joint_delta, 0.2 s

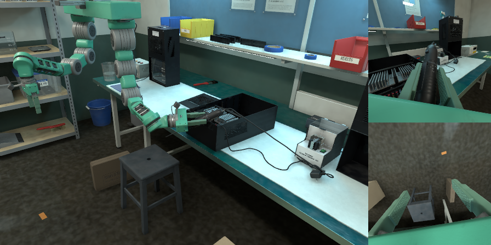R joints -34 15 50 48 120 148 154, 471 77 898, 0 0 -100, 0 -100 0, 104. L joints 72 -2 17 80 65 78 44, -42 826 937, -75 66 9, 60 73 -33, 35. Torso joints 238. Base. Camera 799 1557 1454, -62 -65 -44, -72 69 1

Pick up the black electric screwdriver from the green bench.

R500501498500502499502500 L475496489486476538497491 B500500500
